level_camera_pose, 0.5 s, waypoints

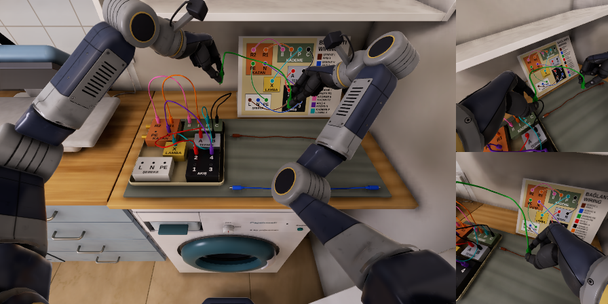R 184 337 502, -53 85 1, 2 0 100, 1, tips 15 36 124, 16 58 127, 7 45 63, -10 43 56, -22 42 51. L -23 262 503, 48 88 6, -21 18 -96, 1, tips 14 -35 124, 16 -57 126, 7 -45 63, -10 -43 56, -22 -42 51. Base. Head 0 48. Camera 1450, 0 75 67, 100 0 0
R546584376447585501502500600001t500500500i500500500m500500500r500500500l500500500 L494565376548588506479518404001t500500500i500500500m500500500r500500500l500500500 B500500500 E500500

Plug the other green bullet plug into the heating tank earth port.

R539577376440580500500500600000t502513496i502486495r500499500 L489562376560580501498502400000t502487496i502514495 B501501500
